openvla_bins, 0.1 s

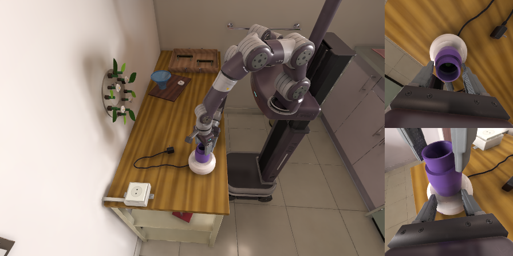R 69 106 1005, -29 95 -9, -93 -26 25, 60. L 50 91 920, 2 66 75, -54 -62 56, 70. Base. Camera 897, -1 -66 -75

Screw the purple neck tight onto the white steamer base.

128 128 128 128 128 128 162 128 128 128 128 128 128 191 128 128 128
